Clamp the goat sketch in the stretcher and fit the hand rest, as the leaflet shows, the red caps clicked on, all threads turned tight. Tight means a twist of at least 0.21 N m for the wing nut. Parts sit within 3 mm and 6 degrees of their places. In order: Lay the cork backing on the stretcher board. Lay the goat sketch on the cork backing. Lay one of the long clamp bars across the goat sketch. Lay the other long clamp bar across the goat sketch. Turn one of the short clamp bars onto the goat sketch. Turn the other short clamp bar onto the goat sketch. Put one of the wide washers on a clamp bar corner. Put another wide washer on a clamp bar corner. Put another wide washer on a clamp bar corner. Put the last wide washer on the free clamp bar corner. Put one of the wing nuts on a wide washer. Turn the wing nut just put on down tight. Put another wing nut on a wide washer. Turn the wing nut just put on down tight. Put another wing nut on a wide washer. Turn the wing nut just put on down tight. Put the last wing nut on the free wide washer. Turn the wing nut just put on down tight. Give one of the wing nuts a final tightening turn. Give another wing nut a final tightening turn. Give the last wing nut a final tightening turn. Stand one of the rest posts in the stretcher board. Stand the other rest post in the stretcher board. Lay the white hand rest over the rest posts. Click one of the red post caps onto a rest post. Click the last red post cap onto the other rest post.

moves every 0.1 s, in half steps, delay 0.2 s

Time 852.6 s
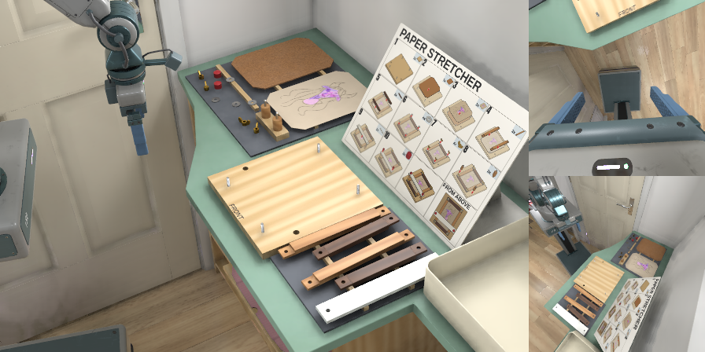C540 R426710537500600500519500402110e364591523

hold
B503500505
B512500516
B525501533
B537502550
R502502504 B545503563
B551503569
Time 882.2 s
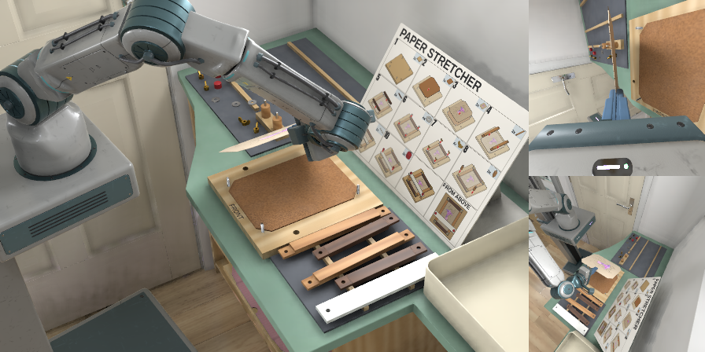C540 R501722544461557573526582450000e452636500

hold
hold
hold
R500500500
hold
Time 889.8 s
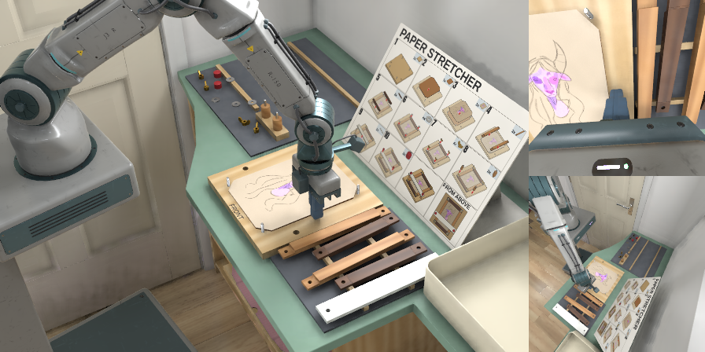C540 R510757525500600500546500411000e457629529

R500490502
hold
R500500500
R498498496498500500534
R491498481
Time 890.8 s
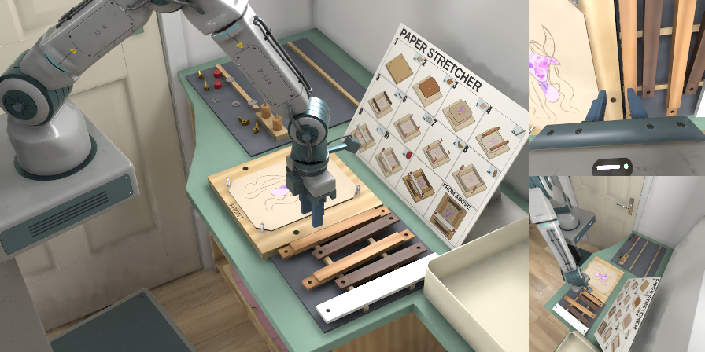C540 R506752515500600500546500411034e453624525

R493510482500498500500
hold
R500500500500500500500
hold
R500500500
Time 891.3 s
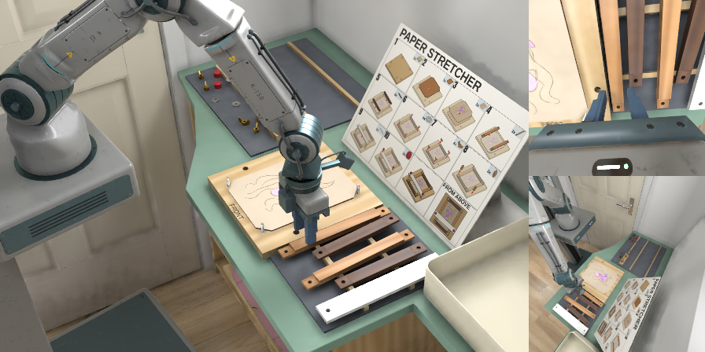C540 R503754508500600500546500411034e452625519

hold
R498498500
R498498498
hold
hold
hold
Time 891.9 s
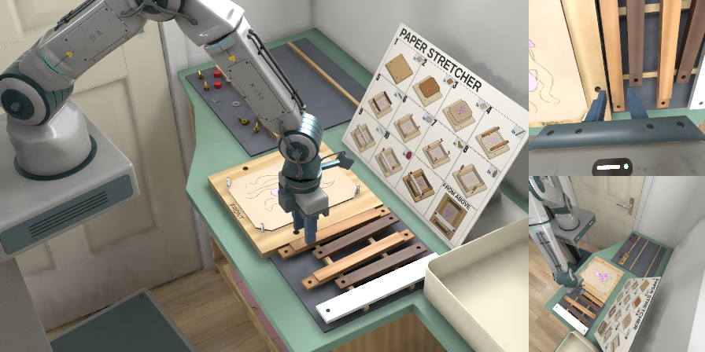C540 R503754508500600500546500411034e452625519

R500512500
R500522500
R500528500
R500522500
R498514500
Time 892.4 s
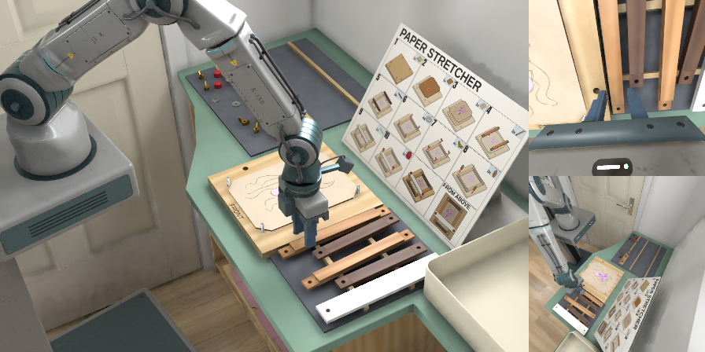C540 R503757508500600500546500411034e453626519

hold
hold
R500500500500500500466
hold
hold
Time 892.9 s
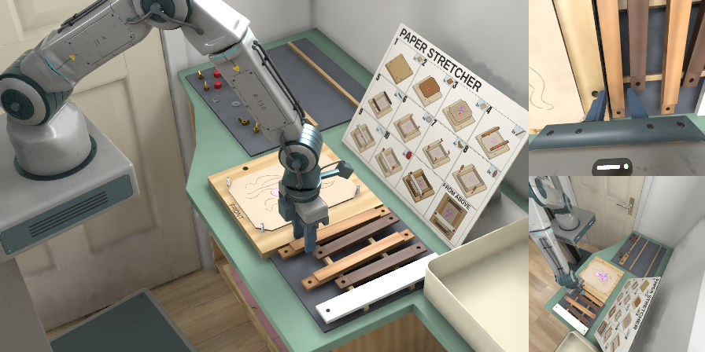C540 R503760508500600500546500411033e454628518

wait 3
R500486502
R498470502
R495454510
R485450523
R468460556
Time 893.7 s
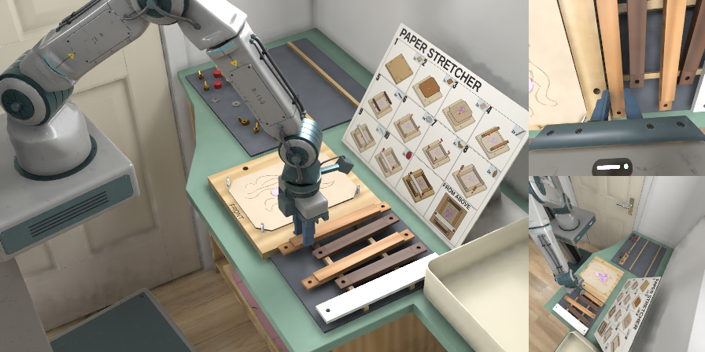C540 R503757508500600500546500411023e453626519

R450476589
R439488608
R437492608
R437496606
R437496608
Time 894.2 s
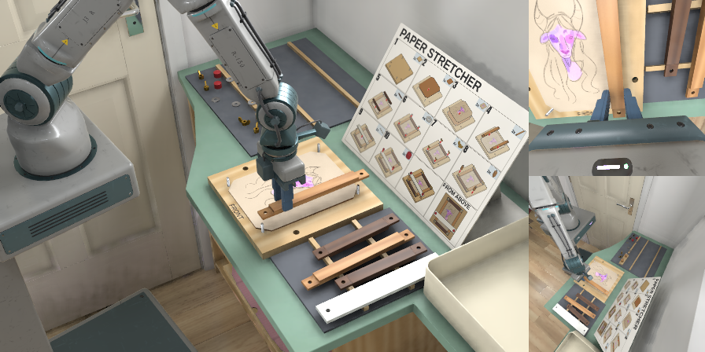C540 R491748527500600499546499411023e446615530

R437498608
R440500600
R455508577
R469514552
R486512527
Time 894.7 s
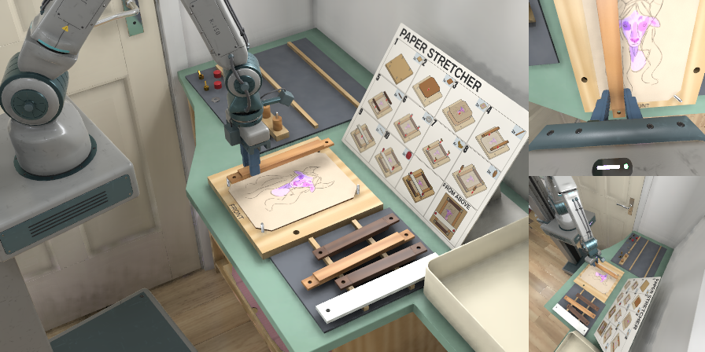C540 R475748554500600499546499411023e440609547

hold
hold
hold
hold
hold
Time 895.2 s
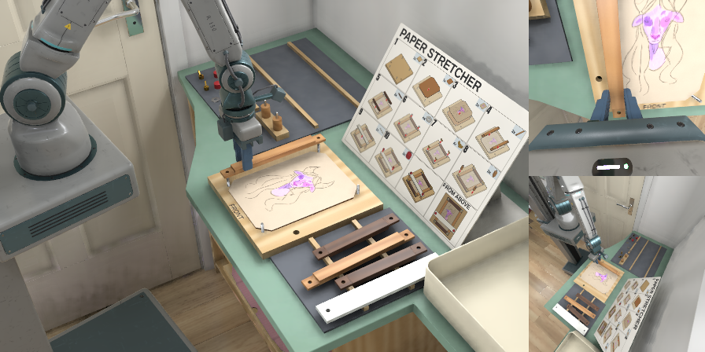C540 R472750559500600500546500411023e440610552

R500500502
hold
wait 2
R500510500
R500518500
R500524500
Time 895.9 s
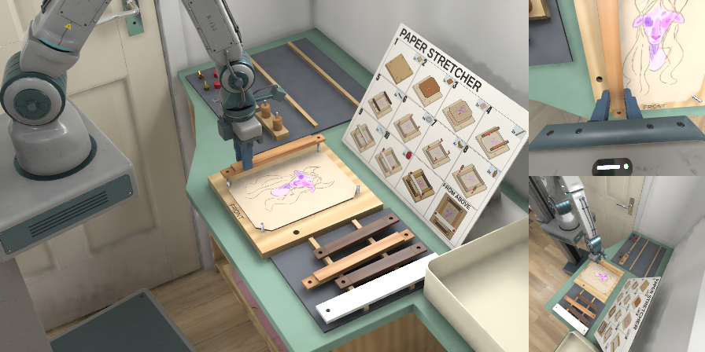C540 R473750559500600500546500411023e440610552

R500526500
R500528500
R500526500
R500516500
hold
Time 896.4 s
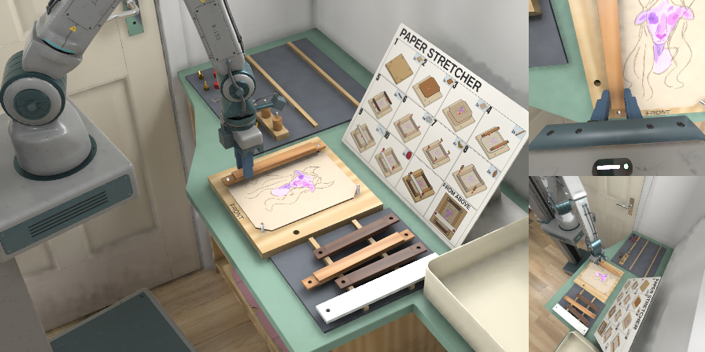C540 R473756559500600500546500411023e444614553

hold
R500504500500500500511
hold
hold
hold
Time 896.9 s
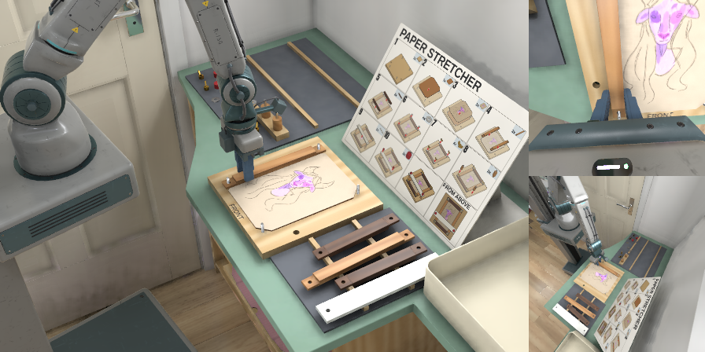C540 R473757559500600500546500411028e446615553

R500490500
R500478500
R507472486
R519476459
R533484428
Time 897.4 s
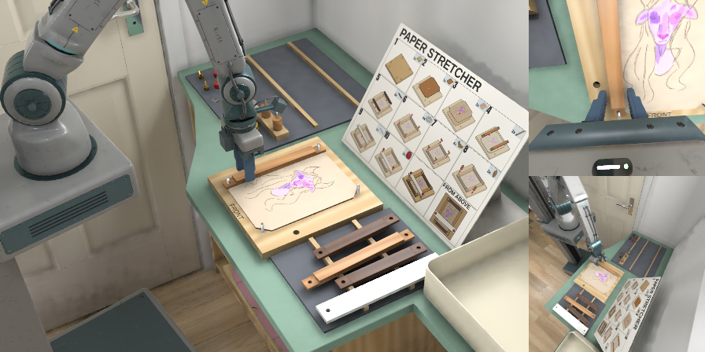C540 R473757559500600500546500411034e445614553

R548492401500498500500
R555498386500496500500
R558502380
R558502380500498500500
R556500380500498498500
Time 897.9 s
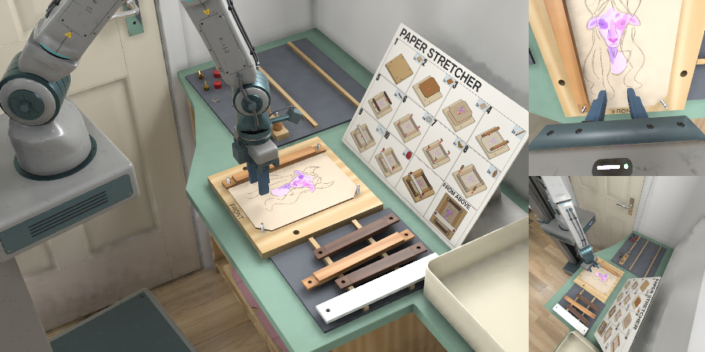C540 R482752540500600500547500412034e445614538

R556500382500496498500
R556500382
R558502382500498500500
R556502382500498500500
R549506397
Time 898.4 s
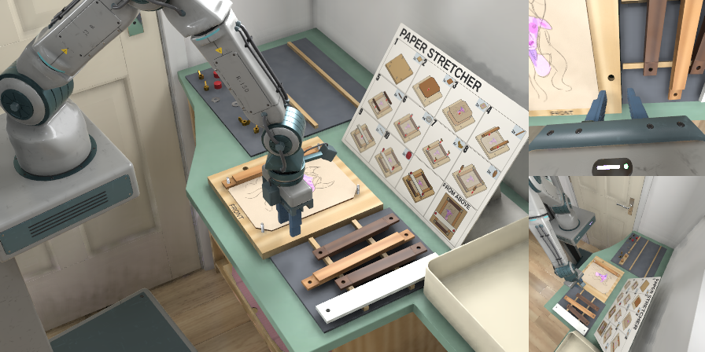C540 R497753509500600500550500413034e448621518

R537514423498498498500
R521514457
R509508481
R502502496500500500500
hold
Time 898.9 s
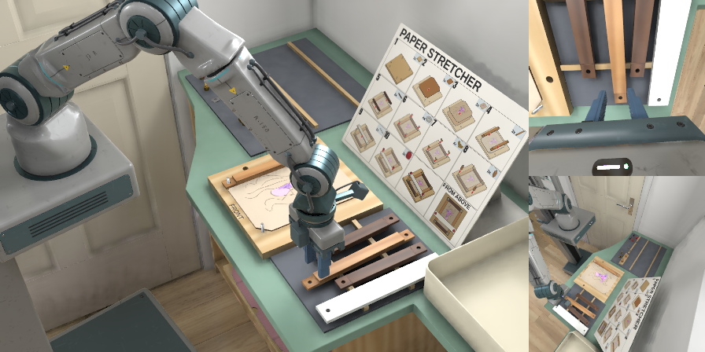C540 R508755487500600500551500414034e451632505

hold
R500510502
R500522500
R500528500
R502524500
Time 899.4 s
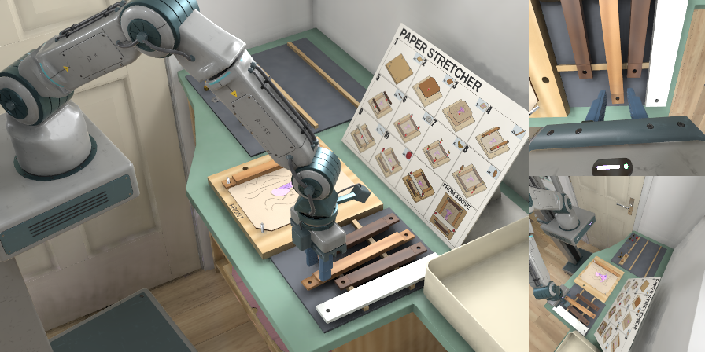C540 R509756486500600500551500414034e452633505

R500514500
hold
hold
R498500500500500500466
R500500500
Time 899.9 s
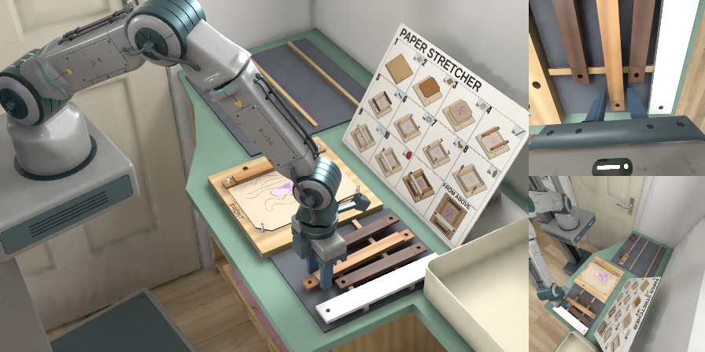C540 R509761485500600500551500414034e454636504

hold
hold
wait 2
R500486502
R500472502
R497456508e480468503
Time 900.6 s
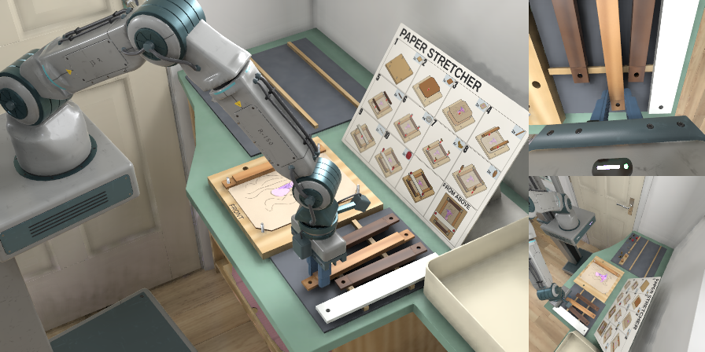C540 R509761485500600500551500414023e454636504

R487452519500502500500
R469458546
R451474577500504500500
R442486594500504500500
R440492596500504500500
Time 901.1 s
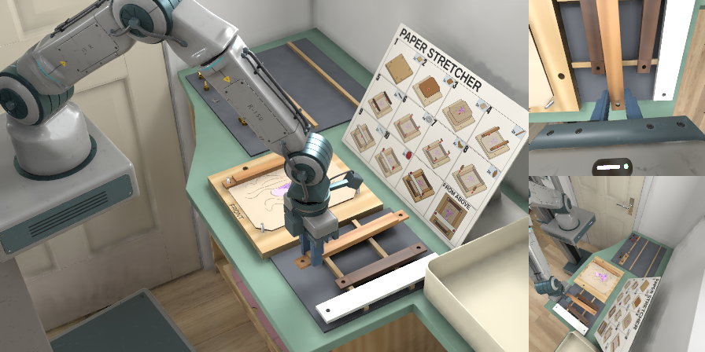C540 R504751492500600500550500413023e449627507

R440496596500504500500
R444500592500504500500
R456506569502504502500
R473512542
R487512519
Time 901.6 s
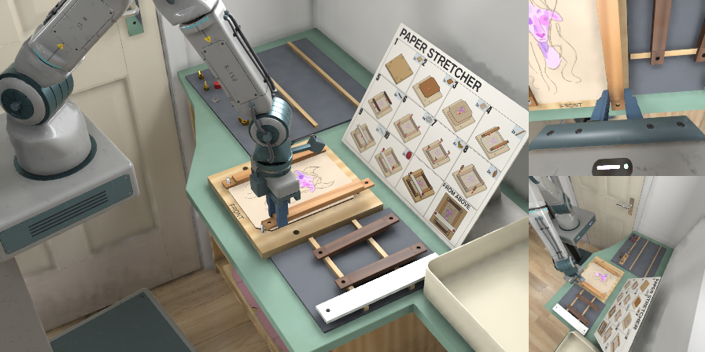C540 R489749516501600499547499412023e444616522

hold
hold
hold
R500508500
R498518500
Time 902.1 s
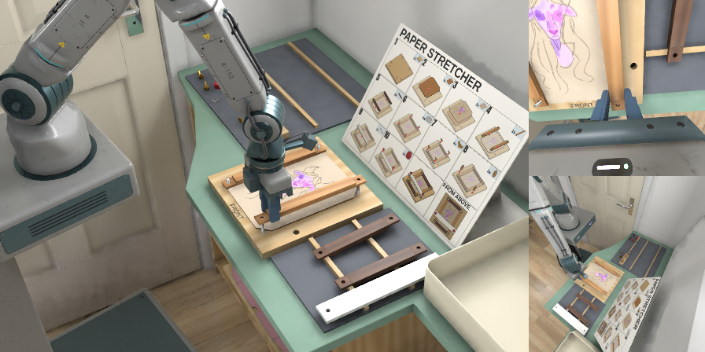C540 R487751520500600500546500411023e445615524

R500522500
R500522500500500498500
R500524500
R500522500
R502514500
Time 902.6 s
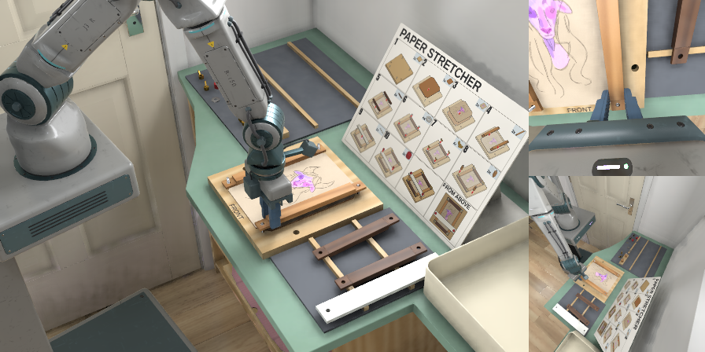C540 R487755520500600500546500411023e447618524

hold
hold
hold
R500498500500500500511
hold
hold
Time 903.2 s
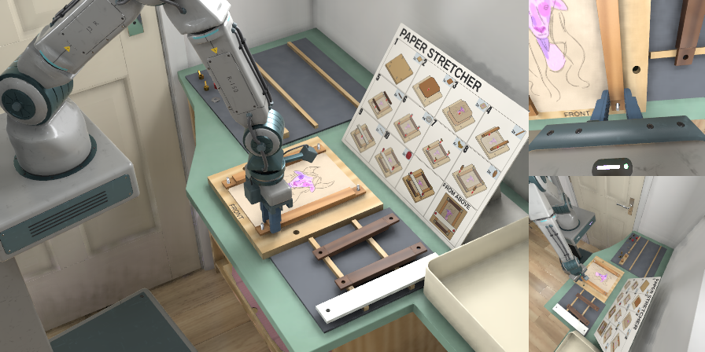C540 R487758520500600500546500411023e449620524

hold
R500494500
R500480500
R510468495
R527464488
